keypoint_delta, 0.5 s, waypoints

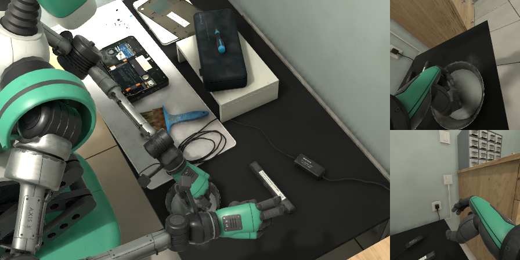R 89 1154 665, 55 58 60, 83 -47 -30, 50, tips 15 15 124, 24 79 125, 6 79 125, -10 41 66, -22 39 59. L -84 1397 809, 0 100 0, -85 0 53, 8, tips 17 -30 106, 18 -64 108, 6 -44 74, -10 -41 66, -22 -39 59. Camera 1412, -5 79 61, 100 6 0

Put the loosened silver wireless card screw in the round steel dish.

R500500500t500500500i500500500m500500500r500500500l500500500 L490422519502503497526497487t500509500i499492499m500500500r500500500l500500500
